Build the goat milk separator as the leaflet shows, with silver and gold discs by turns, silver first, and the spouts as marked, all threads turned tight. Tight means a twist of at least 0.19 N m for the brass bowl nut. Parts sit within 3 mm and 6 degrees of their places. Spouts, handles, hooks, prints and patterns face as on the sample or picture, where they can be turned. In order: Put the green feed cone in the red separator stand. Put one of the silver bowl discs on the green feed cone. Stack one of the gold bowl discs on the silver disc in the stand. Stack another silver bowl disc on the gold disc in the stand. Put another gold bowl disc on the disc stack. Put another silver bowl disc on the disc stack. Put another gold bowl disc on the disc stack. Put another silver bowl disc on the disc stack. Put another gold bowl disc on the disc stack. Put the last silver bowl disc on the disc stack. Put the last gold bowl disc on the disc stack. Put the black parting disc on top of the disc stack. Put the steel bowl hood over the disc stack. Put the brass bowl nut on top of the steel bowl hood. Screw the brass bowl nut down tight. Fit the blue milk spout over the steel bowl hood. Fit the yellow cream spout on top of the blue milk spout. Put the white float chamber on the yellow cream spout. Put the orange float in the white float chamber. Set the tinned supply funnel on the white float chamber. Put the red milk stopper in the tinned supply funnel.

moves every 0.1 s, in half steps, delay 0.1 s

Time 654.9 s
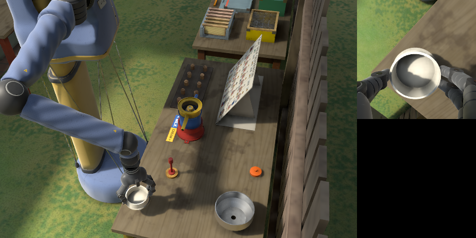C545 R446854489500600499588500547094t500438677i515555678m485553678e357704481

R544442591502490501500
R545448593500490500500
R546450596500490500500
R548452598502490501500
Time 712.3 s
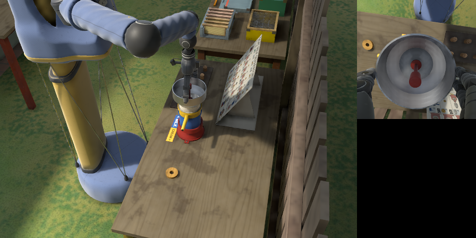C545 R504804602500600500519500598152t500406675i515590678m485591678e465675512

Rt500496498i500503499m500503498
Rt500493496i500509496m500507496
Rt500496497i500507496m500507496
hold
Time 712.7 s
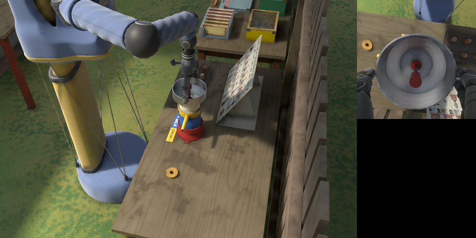C545 R503804602500600500519500598152t500402673i515594677m485594676e465675512

Rm500502499
hold
hold
hold
R499490502
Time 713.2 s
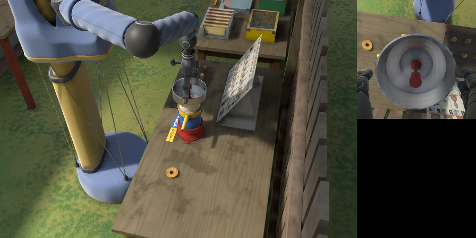C545 R503804602500600500519500598152t500399671i515599673m485599673e465675512

R499478502
R497458503e485478494
R497438503e479462494
R499424504
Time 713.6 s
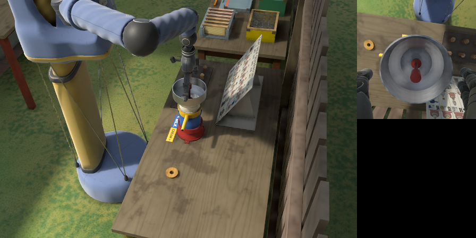C545 R503797602500600500519500598152t500399671i515599673m485599674e463670512

R499420502
R499426502
R498442501
R497464503
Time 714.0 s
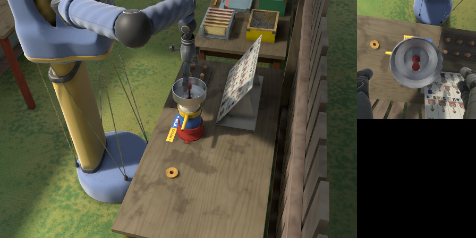C545 R504782602501600500519500598152t500399671i515599673m485599674e458663511

R499484502e494490498
R499494504
hold
hold
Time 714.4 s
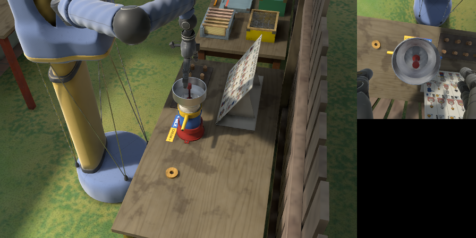C545 R504780602500600500519500598152t500399671i515599673m485599674e458661511

hold
hold
R498498501
hold
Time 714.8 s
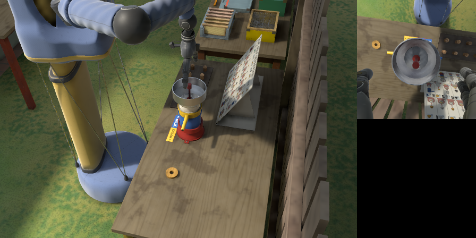C545 R504780602500600500519500598152t500399671i515599673m485599674e458661511

hold
hold
hold
hold
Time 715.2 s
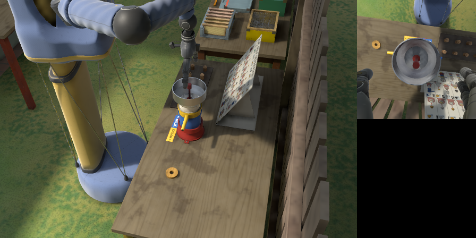C545 R504781602500600500519500598152t500399671i515599673m485599674e458661511

done
